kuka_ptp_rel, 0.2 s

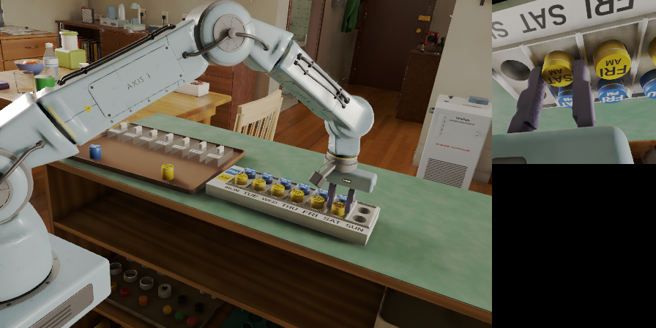R joints 32 56 -11 70 -7 64 -60, 573 -387 49, 0 0 -100, 1 100 0, 29. Torso joints 487. Base. Camera -247 -546 469, 83 39 -39, 45 -89 8

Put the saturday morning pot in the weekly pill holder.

PTP_REL {A1 0.07, A2 -0.02, A3 0.11, A4 0.05, A5 -0.14, A6 -0.10, A7 -0.37}
GRIP(39.0)
